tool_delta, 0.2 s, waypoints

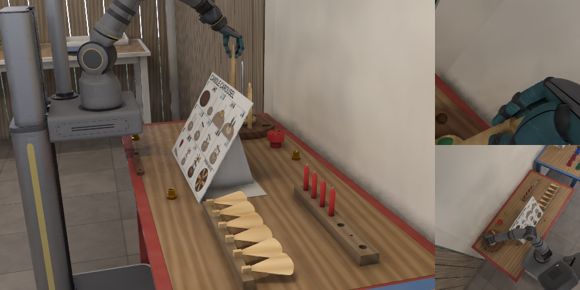R 50 309 1860, 0 100 1, 97 0 24, 7, tips 13 30 104, 20 49 106, 5 51 105. Base. Camera 594, -1 34 94, 100 2 0

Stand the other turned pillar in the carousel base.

R531517549499500500493t502516494i498491497m500492496 B500500500
